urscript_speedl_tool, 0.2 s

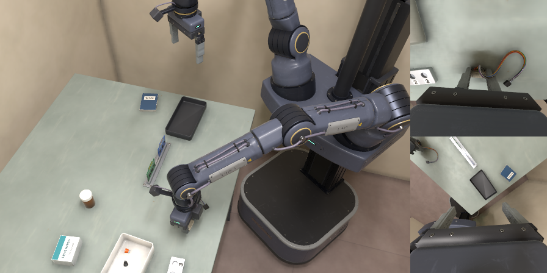R -51 698 901, 0 100 0, -62 0 79, 110. L -48 1037 511, 2 100 -2, 38 1 93, 34. Camera 1050, 0 78 63, 100 0 0

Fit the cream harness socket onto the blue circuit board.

speedl(in_tool([0.000, 0.000, 0.000, 0.00, 0.00, 0.00]), a=5) # right
rq_move(0) # right
speedl(in_tool([-0.001, -0.001, -0.004, 0.00, 0.00, 0.00]), a=5) # left
rq_move(182) # left
